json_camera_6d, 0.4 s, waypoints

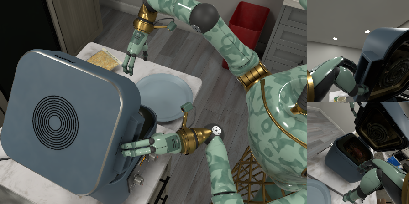R -51 -121 1006, 0 62 79, -59 63 -50, 68, tips 13 -1 105, 18 79 105, 3 80 105. L -54 102 721, -92 15 35, 34 -10 93, 39, tips 12 -13 104, 18 -64 105, 4 -65 105. Camera 975, 0 -62 -78
{"right": {"position": [-0.051, -0.121, 1.006], "rotation": [0.804, 0.467, -0.368, -0.595, 0.631, -0.498], "gripper": 0.068, "thumb": [0.013, -0.001, 0.105], "index": [0.018, 0.079, 0.105], "middle": [0.003, 0.080, 0.105]}, "left": {"position": [-0.054, 0.102, 0.721], "rotation": [-0.170, -0.985, -0.040, 0.342, -0.097, 0.935], "gripper": 0.039, "thumb": [0.012, -0.013, 0.104], "index": [0.018, -0.064, 0.105], "middle": [0.004, -0.065, 0.105]}}

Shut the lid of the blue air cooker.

{"right": {"position": [-0.051, -0.121, 1.006], "rotation": [0.804, 0.467, -0.367, -0.594, 0.632, -0.497], "gripper": 0.069, "thumb": [0.013, -0.002, 0.105], "index": [0.018, 0.080, 0.105], "middle": [0.003, 0.080, 0.105]}, "left": {"position": [-0.036, 0.098, 0.768], "rotation": [-0.091, -0.972, 0.216, 0.234, 0.190, 0.953], "gripper": 0.024, "thumb": [0.013, -0.039, 0.097], "index": [0.018, -0.046, 0.100], "middle": [0.004, -0.054, 0.102]}}
